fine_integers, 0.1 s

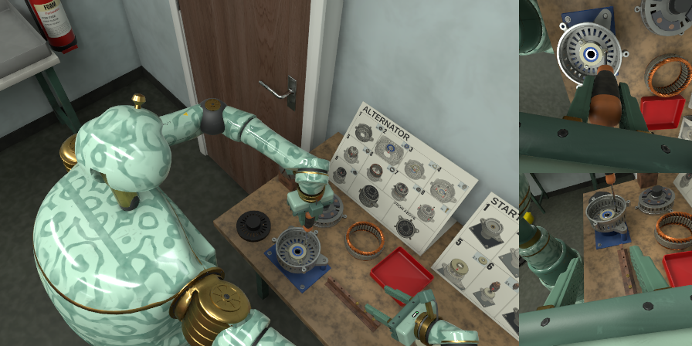R 396 -376 223, -1 88 -48, 100 1 -1, 60. L 428 -96 224, 1 -1 -100, 94 -34 1, 29. Base. Camera -71 -521 1283, 38 47 -80, 76 -65 -3
39568,-37601,22305,-15647,-15676,-9163,5968,42849,-9631,22416,25654,17912,50,2896,0,0,0

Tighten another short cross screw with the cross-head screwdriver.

39576,-37616,22290,-15646,-15674,-9163,5967,42823,-9598,22272,28606,12777,-22,0,0,9,-1
